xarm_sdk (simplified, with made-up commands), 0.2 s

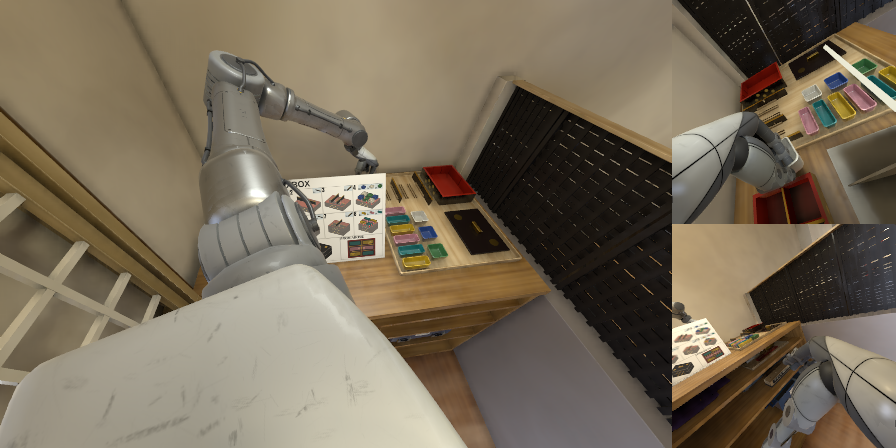R 138 -165 56, 0 85 -52, 99 8 14, 104, tips 9 -10 133, 25 112 135, 6 113 135, -11 113 131. L 477 657 152, -20 -1 -98, -97 11 20, 0, tips 17 -42 134, 23 -56 134, 7 -55 132, -11 -43 71. Base. Head 64 48. Camera 85 74 695, 29 60 -75, 90 -43 0
right.set_servo_cartesian([138.1, -165.0, 55.7, 164.8, -57.2, 107.7])
right.set_gripper_position(850)
right.move_thumb(8.8, -10.0, 133.1)
right.move_index(24.9, 112.3, 134.9)
right.move_middle(6.5, 112.7, 135.3)
right.move_ring(-11.4, 113.1, 131.3)
left.set_servo_cartesian([476.8, 657.1, 152.3, 168.6, -2.0, -96.2])
left.set_gripper_position(0)
left.move_thumb(17.0, -41.6, 134.4)
left.move_index(23.1, -56.4, 133.7)
left.move_middle(6.8, -55.0, 131.9)
left.move_ring(-10.7, -43.3, 71.2)
base.move(0.0, 0.0, 0.0)
head.move(64.3, 48.4)

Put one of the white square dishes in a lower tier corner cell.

right.move_thumb(8.8, -9.9, 133.1)
right.move_index(24.9, 112.2, 134.9)
right.move_middle(6.5, 112.7, 135.4)
right.move_ring(-11.4, 113.0, 131.4)
left.set_servo_cartesian([441.2, 689.1, 143.3, 166.4, -2.5, -103.7])
left.move_thumb(19.9, -56.5, 129.4)
left.move_index(22.2, -48.7, 130.5)
left.move_middle(6.4, -49.3, 128.7)
left.move_ring(-10.7, -43.3, 70.6)
base.move(-0.1, 0.1, 0.0)
